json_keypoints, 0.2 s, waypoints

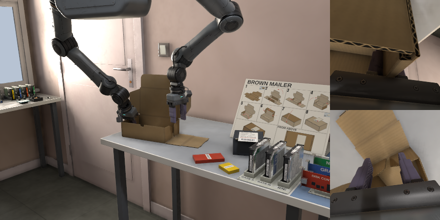R 339 -103 909, 1 -1 -100, -95 32 -2, 54. L 364 178 825, 45 3 -89, -3 100 2, 14. Base. Camera -906 -747 1307, 84 48 -25, 49 -87 -3
{"right": {"points": [337.5, -101.5, 1028.8, 373.9, -114.3, 909.3, 304.1, -90.9, 908.2]}, "left": {"points": [310.0, 174.9, 932.1, 363.5, 195.3, 825.4, 364.7, 161.5, 824.8]}, "base": [0.0, 0.0, 0.000]}

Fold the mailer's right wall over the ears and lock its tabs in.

{"right": {"points": [339.4, -123.3, 1018.8, 354.9, -132.8, 899.0, 325.3, -117.1, 898.6]}, "left": {"points": [307.1, 173.2, 925.2, 362.3, 194.0, 819.7, 363.2, 163.8, 818.5]}}
